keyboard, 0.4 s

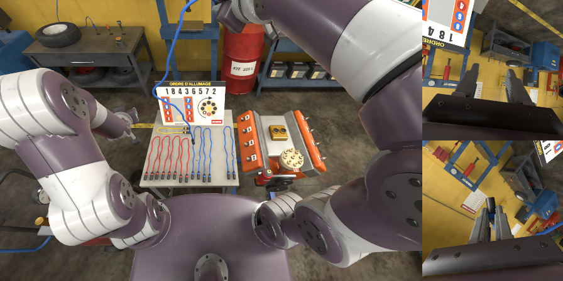R 24 147 484, -33 34 88, -49 74 -47, 14. L -355 503 460, -32 54 78, -93 0 -38, 50. Base. Head 0 57. Camera 1742, 0 84 54, 100 0 0

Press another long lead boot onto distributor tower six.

R> x14
